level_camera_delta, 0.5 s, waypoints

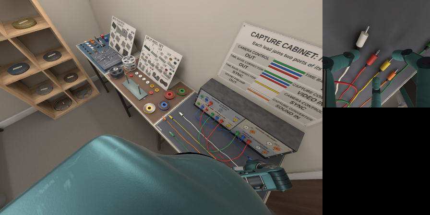R 433 728 34, -15 98 -14, -72 -20 -67, 70, tips 0 -44 151, 37 22 151, -37 22 152. Base. Camera 1614, 0 84 55, 100 0 0

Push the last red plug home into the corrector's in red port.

R512474506505492495480t500512487i489494485m511494485
